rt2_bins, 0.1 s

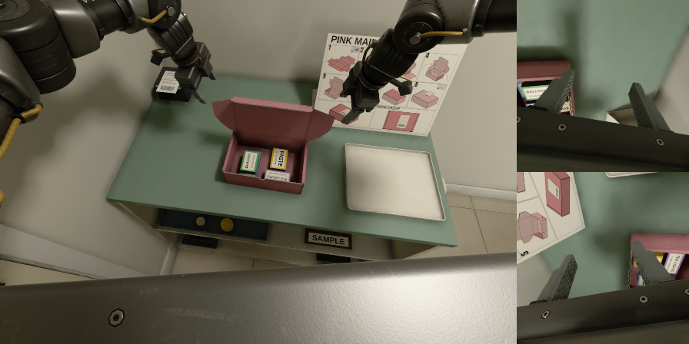R 603 -280 215, 26 10 -96, -96 9 -25, 72. L 704 109 214, 20 -21 -96, 89 -36 27, 73. Base. Camera 117 -5 730, 49 -3 -87, -6 -100 0

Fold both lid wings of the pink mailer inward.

0 128 128 128 128 128 128 88 128 128 128 128 128 128 87 128 128 128
